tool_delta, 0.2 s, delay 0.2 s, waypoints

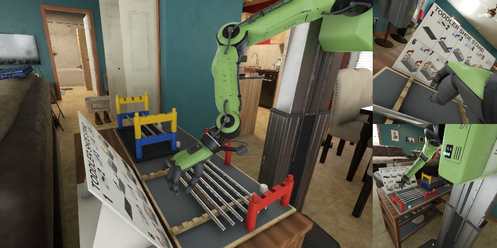R -1 358 450, -18 98 -5, -92 -19 -35, 18, tips 15 31 124, 23 63 126, 6 63 125, -10 40 66. Base. Camera 441, 1 34 94, 100 -3 0

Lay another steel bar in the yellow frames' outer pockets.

R435458505525502485501t500500500m500500500r500500498 B500500499
